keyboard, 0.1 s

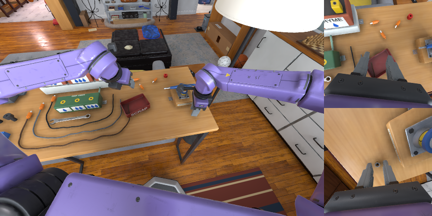R 166 485 326, 0 100 0, 8 0 100, 28. L -148 371 387, 8 86 50, 99 0 -16, 45. Base. Head 10 54. Camera 515, 2 82 57, 100 -2 0

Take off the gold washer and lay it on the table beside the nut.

R> a4 r13 w8 i2 e6 j1 z3
